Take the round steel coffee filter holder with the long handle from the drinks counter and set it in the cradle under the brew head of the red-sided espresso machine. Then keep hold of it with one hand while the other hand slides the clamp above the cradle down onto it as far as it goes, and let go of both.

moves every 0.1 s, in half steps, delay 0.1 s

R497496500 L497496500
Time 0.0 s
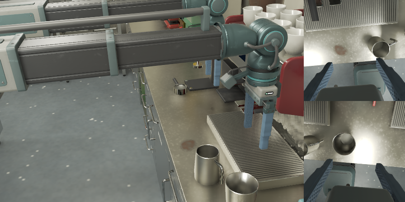C529 R557616414500600500515500401080e532553409 L546616498500600500515500401080e520553493

R492496507500500497500 L495496516500494497500
R482496516501498496500 L492496542501486496500
R468494528502496491500 L489496570501478493500
R461494538501494488500 L487494591502470491500
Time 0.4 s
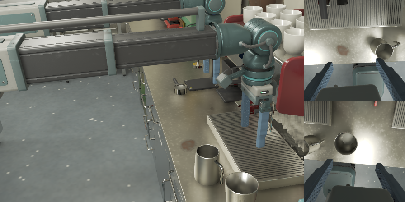C529 R554616417503600501516500401080e527553412 L545616506503600500524500403080e518553500

R457494542503494487500 L486494603503466490500
R457494542503496487500 L486494606503466490500
R458494541501496488500 L488494607503466490500
R458492541501494488500 L485494607503466490500
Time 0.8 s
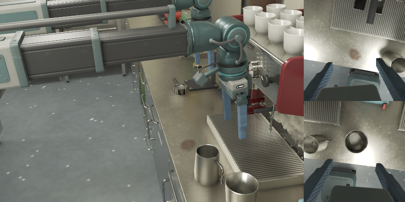C529 R546616425511599502519500402080e516553417 L542616526509600503545499411080e513553513

R458492541504494488500 L485492607504466488500
R455492541504494488500 L486492606504466488460
R456490540504496488500 L485492605505466491460
R458490541503496487500 L486492606505466491460
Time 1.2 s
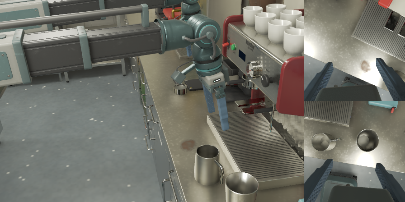C529 R538615434520598505524500403080e503553423 L540615549515598508566496425080e507553531

R458490541503494487500 L486490606506466489500
R457490542504494488500 L483490606504466488466
R455488541504494488500 L483490606506466489500
R456488540504494488500 L485490607506466489500
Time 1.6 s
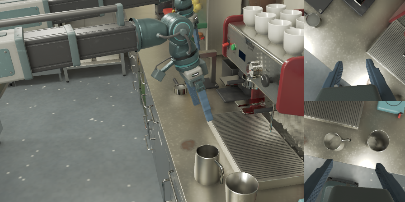C529 R528613444530595508528500404080e486553429 L536614575520596517584492446037e502553551

R458488541504494488500 L486488606506466489500
R458488541504496488500 L485488605506466489500
R456486540504496488500 L483488603507468491500
R456486540504494488500 L483488606507468491500
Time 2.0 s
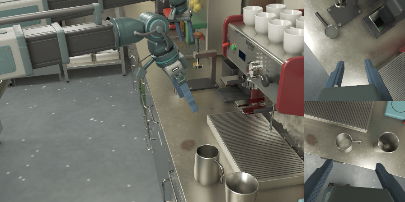C529 R519611453537592512531500405080e473553434 L533612598522594526594487468037e499553567

R456486540504494488500 L483488606506466489500
R457484542504494488500 L483486606507466491500
R457484542506494489500 L482486605507468491500
R456484540506494489500 L483484606507468491500
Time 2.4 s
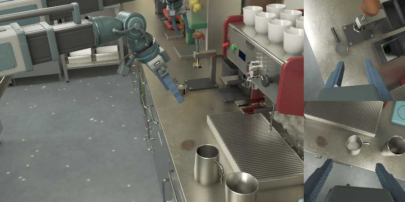C529 R511609462544588516535500406080e463553438 L530611619521592534598482489037e498553579

R456484540506496489500 L483484603507466491500
R456482540504496488500 L483484603507466491500
R462484536506494489500 L484484592509472492500
R469486527505496491500 L486486573508478493500
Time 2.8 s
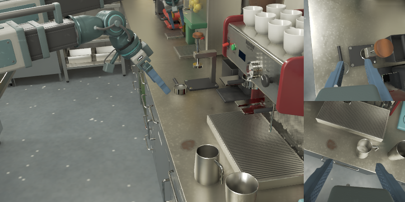C529 R502606471551584520538500407080e452553442 L527609642518588544596475512037e498553595

R481490515 L492490542504486495500
R491494505501498498500 L495492516
hold
R498496496 L496494495502500501500
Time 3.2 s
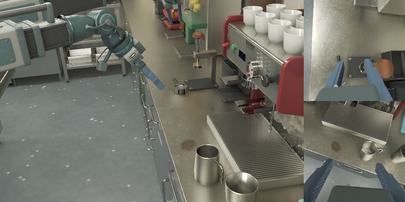C529 R499605474553582523540500408080e446553444 L526608650516587547594472519037e498553602

L498494496
hold
R498500496 L498498499
R498506496 L497504498
R498514496e502516501 L498512496e500516500
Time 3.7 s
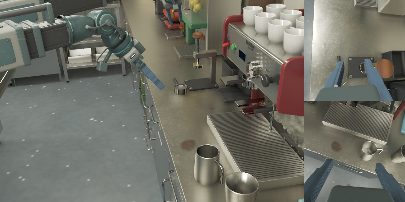C529 R499605474553582523540500408080e446554443 L526608650516587547594473519037e498554602

R498522499e500526503 L498520496e500526500
R498530499e500534503 L500528497e500534500
R498538499e502540501 L498536499e500540503
R498546496e503544502 L497544498e501544506
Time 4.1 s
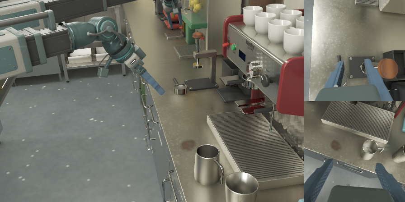C529 R499610474553582523540500408080e446558444 L526613650516587547594473519037e498558602

R498552496e508546503 L497552498e502546507
R498554496e506544505 L498552496e504544508
R497552498e505544504 L500550497e502544504
R497548498e502544501 L498546496e500544503
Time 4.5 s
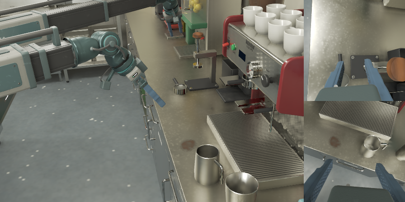C529 R499620474551583522540500408080e447568444 L526623650515587546594473519037e498568603

R497550498e502544501 L497548498e500544503
R500548497e503544502 L497548498e500544503
R500548497e502544501 L498548499e500544503
R498548496e502544501 L500548497e502544501
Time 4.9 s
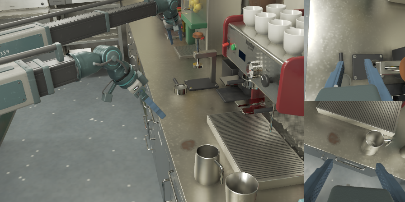C529 R499630474551583522540500408080e447578444 L525633650515588546594474519037e498578603

R497550498e502544501 L500548497e502544501
R498550499e502544501 L498548496e502544501
R498550499e502544501 L497548498e500544503
R497548498e502544501 L498548499e500544503
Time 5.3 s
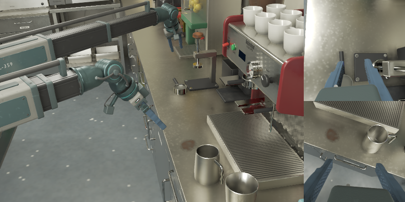C529 R499642474551583522540500408080e447591444 L526645650515588546594474519037e498591603

R498548496e500544500 L498548499e500544503
R500548497e502544501 L498548496e502544501
R498548499e502544501 L498546496e500544500
R497550498e502544501 L500548497e500544503
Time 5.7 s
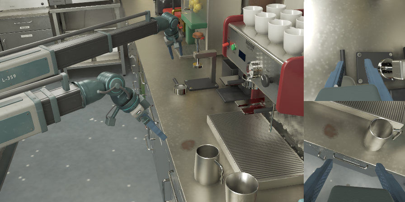C529 R499650474551583522540500408080e447598444 L526653650515588546594473519037e498598603

R497548498e502544501 L498548499e500544503
R500548497e502544501 L498548499e500544503
R500548497e502544501 L497548498e499544502
R498550496e502544501 L498548496e502544501
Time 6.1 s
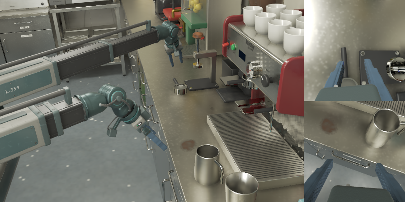C529 R499660474551583522540500408080e447608444 L526663650515588546594473519037e498608603

R497548498e502544501 L500546497e502544501
R498550499e502544501 L498548499e500544503
R498548499e502544501 L498546499e500544503
R498542499e497544500 L498542499e498544499
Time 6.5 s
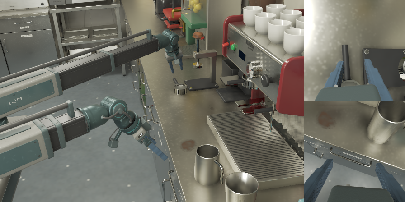C529 R499670474551583522540500408080e447618444 L526673650515587546594473519037e498618603

R497534498e492544497 L498534496e498544493
R498524496e496530499 L498522496e498530496
R500512497e500516500 L498510499e500516500
Re502506501 L498500499e500506503
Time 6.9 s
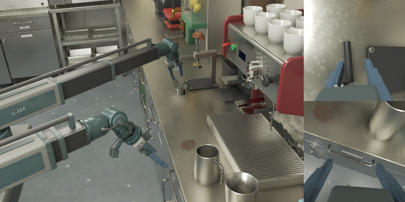C529 R499679474553582523540500408080e446627443 L526682650516587547594473519037e498627602

R498498499 Le499502502
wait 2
L498496499
R498506499e500510500 L498504499e500510500
R498522499e500526500 L498520499e500526500
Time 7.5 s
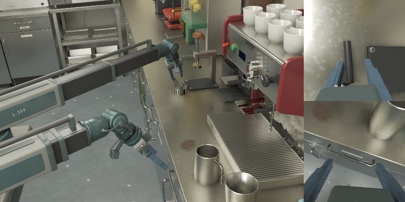C529 R499679474552582523540500408080e446627443 L526682650516587547594473519037e498627602

R498538499e502538501 L498536499e499538502
R500542497e500544500 L500540497e500544500
R498536496e500540500 L498534496e500540500
R498520496e498524499 L498518496e500524500
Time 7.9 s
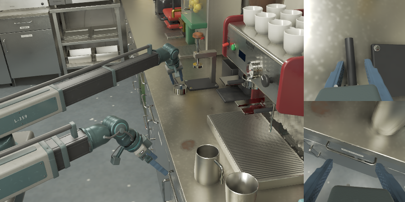C529 R499687474552582523540500408080e446637443 L526691650516587547594473519037e498637602

hold
R498496499 L498494499
hold
hold
L498494499500500500463
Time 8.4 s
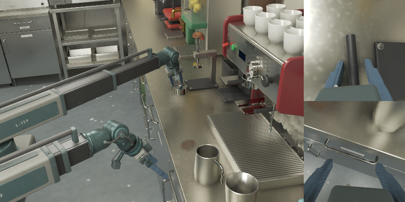C529 R499689474552582523540500408080e446638443 L526692650516587547594473519037e498638602

L496492499501498498500
L494490501502498497500
hold
hold
hold
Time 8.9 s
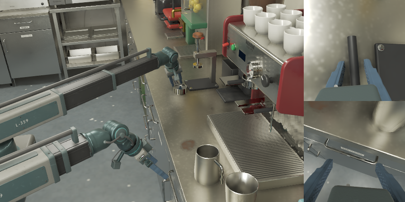C529 R499689474552582523540500408080e446638443 L525692650516586549594471519020e497638602

hold
hold
hold
L493494489500490500500
L488494480500480500500
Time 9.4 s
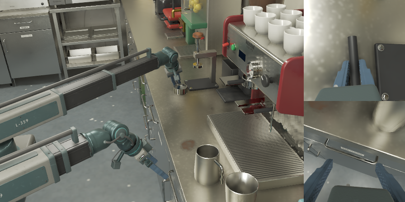C529 R499689474552582523540500408080e446638443 L525692650516586549594471520017e497638602

L484494472500472500500
L480494467500466500500
L479494461500462500500
L481494460500462500500
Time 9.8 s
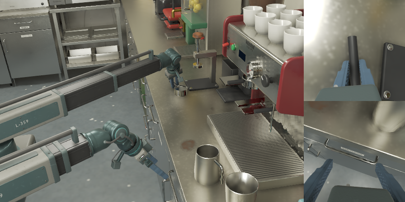C529 R499689474552582523540500408080e446638443 L521692645505586551587471540017e500638596

L481496460500462500500
L482496458500462500500
L483496456500462500500
L485496458500464500500
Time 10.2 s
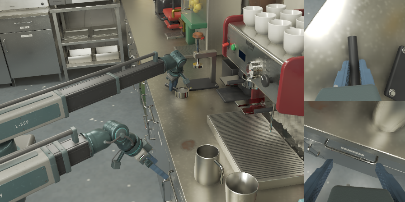C529 R499689474552582523540500408080e446638443 L517692635488585550570471566017e506638587

L490496461498470499500
L492496471498478499520
L495496484500488500500
hold
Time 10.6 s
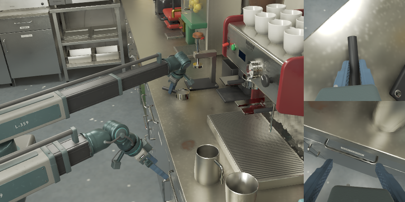C529 R499689474552582523540500408080e446638443 L516692630480586548558471576017e508638584

L498496496
hold
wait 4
R498494499 L498494499
R498486499e500488500 L498484499e502488501
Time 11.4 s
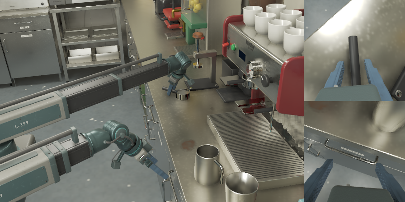C529 R499689474552582523540500408080e446638443 L516692629479586547558472577037e509638583

R498470499e500474500 L500468497e502474501
R498456496e498460499 L500454497e503460500
R498452496e500456500 L500452497e502456501
R498460499e500462500 L498458499e500462503
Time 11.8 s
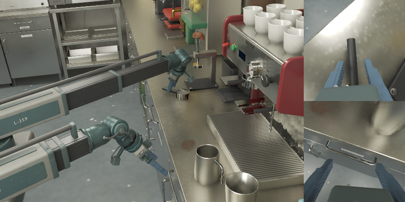C529 R499683474553582523540500408080e446630443 L516685629479586547558471576037e509630583

R498476499e502478501 L498474499e499478502
L498490499
hold
hold
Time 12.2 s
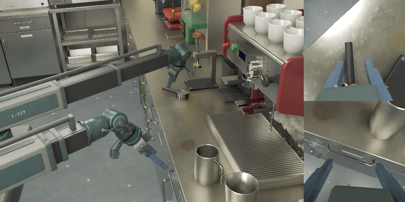C529 R499679474552582523540500408080e446627443 L516681629480586547558472577037e509627583

hold
L498496499500508500500
L498494499500520503500
L498494499501530506500
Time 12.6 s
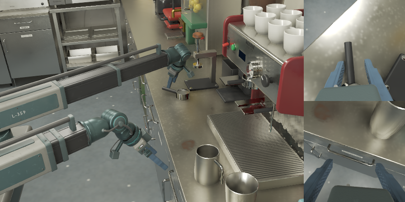C529 R499679474552582523540500408080e446628443 L516682629481586548561472574037e508628583

L500494500501534506500
L499494502501536506500
L499494502501538506500
L502494501501538506500
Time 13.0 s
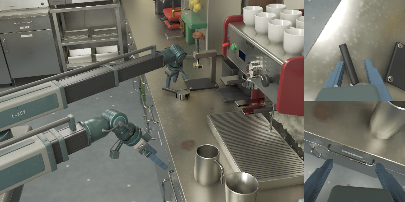C529 R499679474552582523540500408080e446628443 L516681630490585552579475556037e503628581

L502492501501538506500
L500492500504538505500
L500492500504538505500
L500494500504536505500
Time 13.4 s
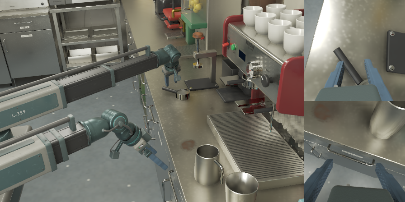C529 R499679474552582523540500408080e446628443 L517681630502584554593478531037e497628580

L500494500504536505500
L501494498504538505500
L501494498504538505505
L500494500504538505500
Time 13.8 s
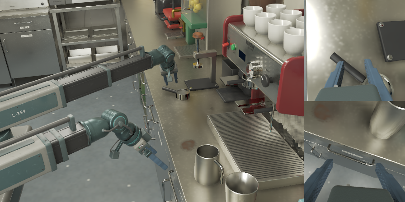C529 R499679474552582523540500408080e446628443 L517680631515583553598483500037e489628580

L500494500504538505500
L501492498505538504500
L500492497505538504500
L500494497505538504500
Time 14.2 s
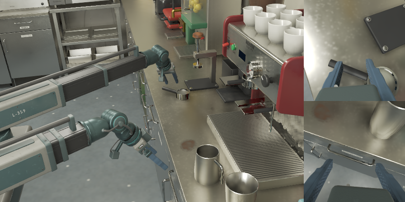C529 R499679474552582523540500408080e446628443 L518680631525583551596486476042e484628581

L500494497505538504500
L500494497506538505500
L500492497506536505500
L500492497506536502500
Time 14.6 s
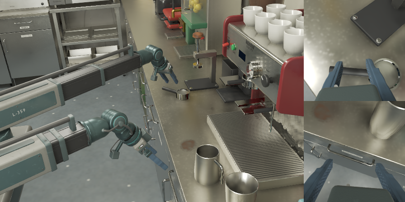C529 R499679474552582523540500408080e446628443 L518679631535582545586491449042e479628584

L501492496506538502500
L500494497506538502500
L500494497506538502500
L500494497508538503500
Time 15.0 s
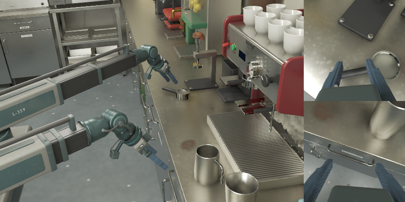C529 R499679474552582523540500408080e446628443 L518679631545581537569495428042e474628588

L499494494508538503500
L498492496507538501500
L498492496507538501500
L499494494507538501500
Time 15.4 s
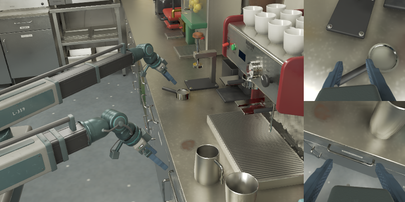C529 R499679474552582523540500408080e446628443 L518678630553580527546500411042e469628593

L499494494507538501500
L498492496507538501500
L498492496507538501500
L498492496508538499500
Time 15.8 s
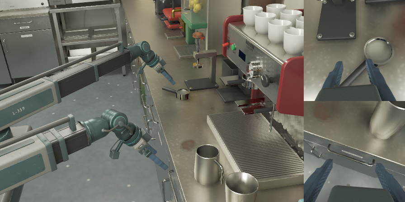C529 R499679474552582523540500408080e446628443 L519678630559579516519505402042e467628599

L496492495507538498500
L498494493506536499500
L498494493507536498500
L496492495507538498500
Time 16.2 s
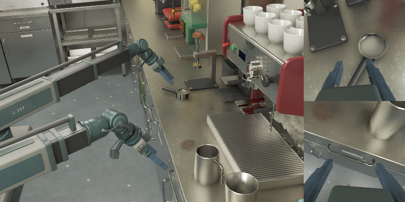C529 R499679474552582523540500408080e446628443 L518677629562579503492510401042e465628606

L495492496507538498500
L496494495507538498500
L498492493508538496500
L496492495508538496500
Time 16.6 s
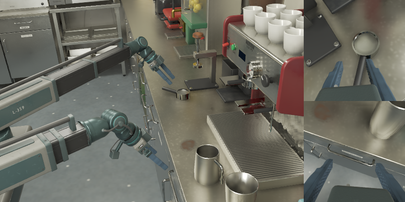C529 R499679474552582523540500408080e446628443 L518677628562578489465516408042e465628613

L494492495505536496500
L495494496504530498500
L496494495504522498500
L498494496502512497500
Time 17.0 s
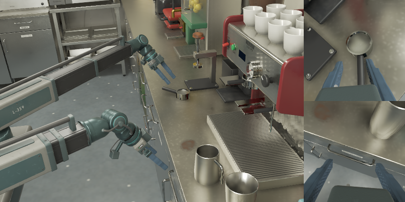C529 R499679474552582523540500408080e446628443 L517676628560577477444520420042e466628620

L497494498501504498500
hold
L500496497
hold
hold
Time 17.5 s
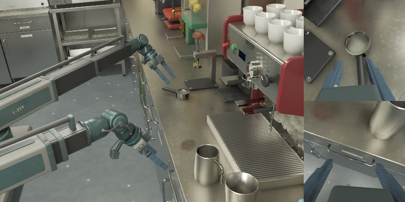C529 R499679474552582523540500408080e446628443 L517676628560577476441521422042e466628621

hold
R498496496
hold
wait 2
R497504498e499506502 L498502499e499506502
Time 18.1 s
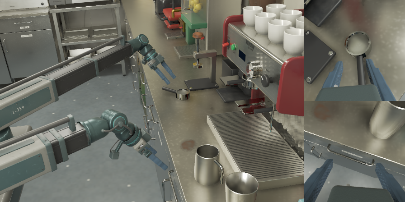C529 R499679473553582523540500408080e446628443 L517676628560577476441521422042e466628621

R497518498e499522502 L498516499e499522502
R498534499e502536501 L498534499e502536501
R498546499e503544502 L497546498e503544500
R498552499e505546504 L498550496e504546498
